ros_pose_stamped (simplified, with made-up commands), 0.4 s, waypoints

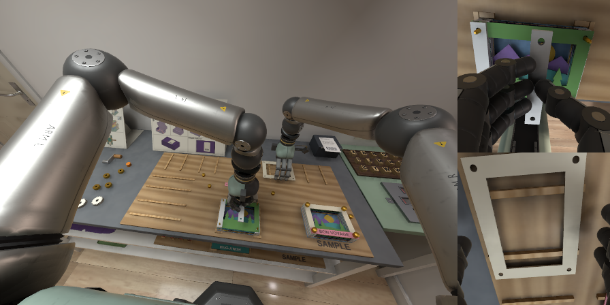R 653 -178 50, -2 -1 -100, -100 0 2, 122, tips 0 -71 145, 23 69 147, 0 69 147, -23 69 147. L 407 -4 114, -1 0 -100, 0 -100 0, 0, tips 0 10 145, 23 -7 147, 0 -8 146, -23 -8 147. Base. Camera 138 9 603, 72 8 -69, 11 -99 0
right_pose: {position: {x: 0.6534, y: -0.1777, z: 0.0502}, orientation: {x: 0.705, y: -0.709, z: -0.004, w: 0.010}}
right_gripper: {position: 0.1223}
right_thumb: {thumb_x: 0.0000, thumb_y: -0.0713, thumb_z: 0.1453}
right_index: {index_x: 0.0230, index_y: 0.0693, index_z: 0.1470}
right_middle: {middle_x: 0.0000, middle_y: 0.0688, middle_z: 0.1468}
right_ring: {ring_x: -0.0230, ring_y: 0.0687, ring_z: 0.1469}
left_pose: {position: {x: 0.4071, y: -0.0037, z: 0.1143}, orientation: {x: -1.000, y: 0.002, z: 0.003, w: 0.002}}
left_gripper: {position: 0.0003}
left_thumb: {thumb_x: 0.0000, thumb_y: 0.0102, thumb_z: 0.1453}
left_index: {index_x: 0.0230, index_y: -0.0074, index_z: 0.1469}
left_middle: {middle_x: 0.0000, middle_y: -0.0078, middle_z: 0.1465}
left_ring: {ring_x: -0.0230, ring_y: -0.0079, ring_z: 0.1466}
base: {forward: 0.0000, left: 0.0000, turn_left: 0.000}

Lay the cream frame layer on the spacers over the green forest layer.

right_pose: {position: {x: 0.6534, y: -0.1781, z: 0.0500}, orientation: {x: 0.705, y: -0.709, z: -0.004, w: 0.010}}
right_gripper: {position: 0.1220}
right_thumb: {thumb_x: 0.0000, thumb_y: -0.0706, thumb_z: 0.1454}
right_index: {index_x: 0.0230, index_y: 0.0692, index_z: 0.1470}
right_middle: {middle_x: 0.0000, middle_y: 0.0687, middle_z: 0.1469}
right_ring: {ring_x: -0.0230, ring_y: 0.0686, ring_z: 0.1470}
left_pose: {position: {x: 0.4096, y: -0.0455, z: 0.0952}, orientation: {x: -1.000, y: 0.002, z: 0.003, w: 0.000}}
left_gripper: {position: 0.0004}
left_thumb: {thumb_x: 0.0000, thumb_y: 0.0014, thumb_z: 0.1414}
left_index: {index_x: 0.0230, index_y: -0.0031, index_z: 0.1453}
left_middle: {middle_x: 0.0000, middle_y: -0.0045, middle_z: 0.1451}
left_ring: {ring_x: -0.0230, ring_y: -0.0039, ring_z: 0.1448}
base: {forward: 0.0001, left: 0.0000, turn_left: 0.000}
